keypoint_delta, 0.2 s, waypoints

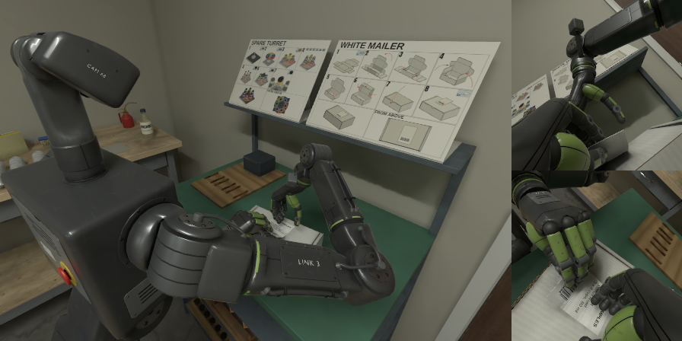R 90 494 589, 16 97 -20, -79 25 56, 43, tips 15 18 125, 21 76 126, 4 76 125, -12 76 122, -28 78 109. L 27 508 561, 76 50 43, -43 87 -25, 0, tips 16 -42 124, 22 -53 125, 4 -51 126, -12 -48 120, -27 -50 109. Base. Camera 1501, -1 48 88, 100 1 0

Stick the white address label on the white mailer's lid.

R494532502495502504503499499t500501500i502501499m500500500r500500500l500500500 L501498500500502500500502500t501487495i499509496m500506497r500500500 B499499500
